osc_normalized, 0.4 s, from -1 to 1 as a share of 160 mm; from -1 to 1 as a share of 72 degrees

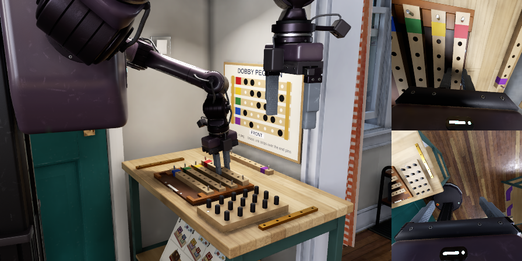R 400 -193 1131, 0 0 -100, 0 -100 0, 110. L 470 303 853, 13 5 -99, 96 24 14, 23. Base. Camera 69 -727 1252, 28 93 -24, 96 -29 -1

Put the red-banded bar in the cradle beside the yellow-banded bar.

[0.000, 0.000, 0.000, 0.000, 0.000, 0.000, -1.00, -0.022, 0.004, -0.016, -0.011, 0.000, 0.001, 0.76, 0.000, 0.000, 0.000]
